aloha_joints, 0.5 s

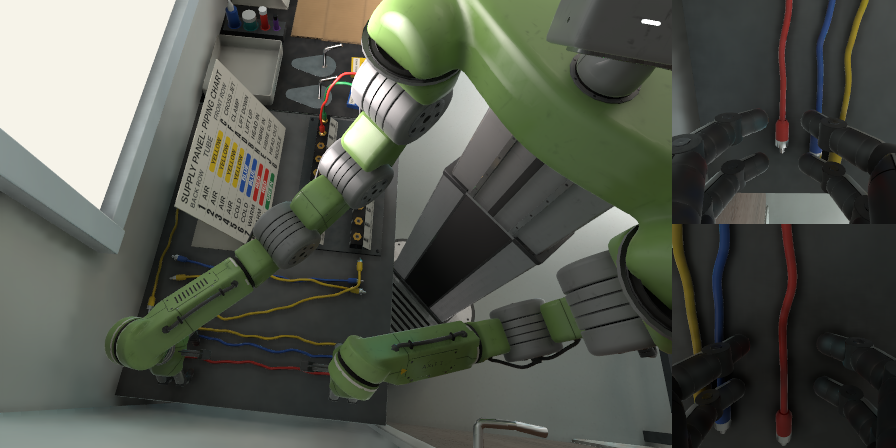R joints 1 25 29 41 39 -116 -9, 619 -205 814, 0 0 -100, 68 73 0, 47, tips 19 -31 146, 18 32 146, -18 31 146, -18 -39 145. L joints -27 -44 80 72 49 -132 120, 369 47 866, 4 -4 -100, -72 -70 0, 23, tips 18 19 147, 18 -19 147, -18 -19 146, -18 19 147. Torso joints 710. Base. Camera 428 52 1776, -27 -28 -92, -78 63 3
[-0.470, -0.772, 1.398, 1.250, 0.860, -2.306, 2.088, 0.18, 0.018, 0.019, 0.147, 0.018, -0.019, 0.147, -0.018, -0.019, 0.146, -0.018, 0.019, 0.147, 0.016, 0.444, 0.505, 0.708, 0.684, -2.031, -0.156, 0.37, 0.019, -0.031, 0.146, 0.018, 0.032, 0.146, -0.018, 0.031, 0.146, -0.018, -0.039, 0.145, 0.710, 0.000, 0.000, 0.000]

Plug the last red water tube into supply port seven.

[-0.471, -0.774, 1.398, 1.252, 0.860, -2.306, 2.089, 0.18, 0.018, 0.019, 0.147, 0.018, -0.020, 0.147, -0.018, -0.019, 0.147, -0.018, 0.019, 0.147, 0.020, 0.438, 0.553, 0.706, 0.718, -2.095, -0.120, 0.18, 0.019, -0.020, 0.147, 0.018, 0.017, 0.146, -0.018, 0.017, 0.146, -0.018, -0.020, 0.147, 0.710, 0.000, 0.000, 0.001]
